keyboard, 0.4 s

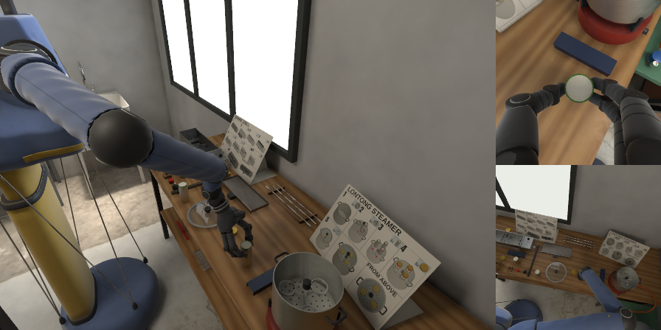R -21 826 758, 45 85 -27, -51 0 -86, 37, tips 0 -31 176, 15 29 178, -15 29 178. Base. Camera 916, -1 51 86, 100 1 0

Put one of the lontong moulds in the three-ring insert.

> d7 r53 s9 q2 x15 thumb 0 1 -1 index 0 -1 0 middle 0 -1 0
